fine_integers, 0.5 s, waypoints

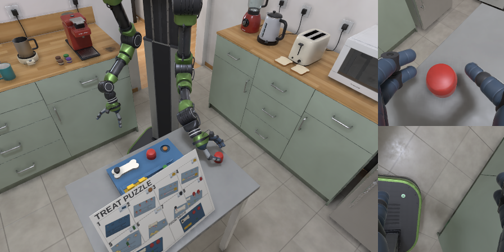R 278 -205 721, 32 -22 -92, 21 -93 29, 126, tips 0 -75 146, 12 74 147, -12 74 147. L 347 549 915, -24 78 -58, 97 18 -16, 59, tips 0 39 145, 12 -38 146, -12 -38 146. Base. Camera 1088 693 1826, -65 -27 -71, -43 90 4
27773,-20456,72060,28228,3748,4284,12610,0,-7489,14557,1151,7367,14673,-1152,7366,14673,34712,54913,91476,-15122,-16669,-5967,5935,0,3856,14504,1151,-3803,14616,-1152,-3774,14649,0,0,0

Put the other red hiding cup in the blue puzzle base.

27766,-20469,72059,28234,3747,4279,12610,0,-7483,14560,1151,7360,14675,-1152,7360,14675,34630,54699,88760,-15098,-16659,-5953,5951,0,3796,14508,1151,-3835,14619,-1152,-3807,14652,3,-4,-1
